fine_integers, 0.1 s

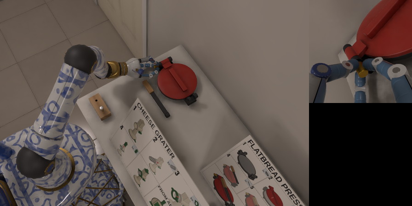R 641 180 45, 91 -27 -33, -38 -20 -90, 9, tips 0 -11 145, 10 7 146, -13 7 146. Base. Camera 251 -328 1162, 23 30 -92, 83 -56 3
64143,18046,4498,-15624,15376,-13808,941,0,-1134,14479,1006,676,14562,-1291,695,14615,0,0,0

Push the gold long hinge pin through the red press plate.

64591,18038,4576,-15623,15357,-13789,2035,-100,1011,13147,-1993,-741,12261,2008,-1213,11816,1,-5,0
